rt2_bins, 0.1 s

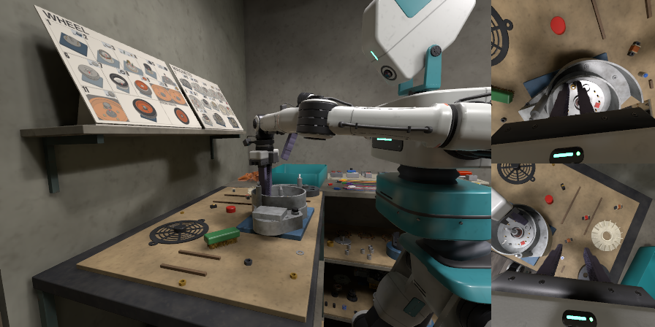R 428 -321 1063, 37 5 -93, 14 -99 0, 54. L 494 -102 940, 0 0 -100, -43 -90 0, 19. Base. Camera 413 709 1153, 18 -98 -11, -98 -18 -3

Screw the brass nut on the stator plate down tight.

0 128 128 128 128 128 128 147 128 128 129 128 128 174 217 128 128 128
